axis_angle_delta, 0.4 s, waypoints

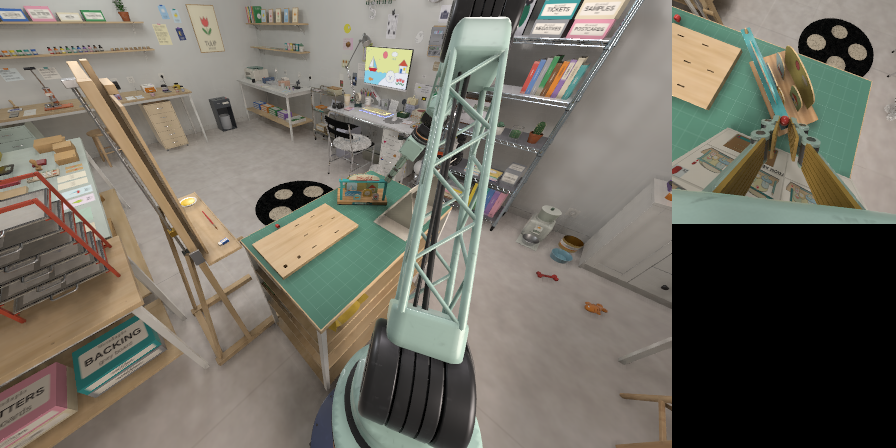R 576 -757 176, 40 11 -91, 25 -97 -1, 18. Camera 39 152 770, 53 -52 -67, -70 -72 0

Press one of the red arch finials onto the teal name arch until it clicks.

position: 0.0 0.0 -1.3; rotation: -0.40 -0.63 0.67 0.6; gripper: 0.0
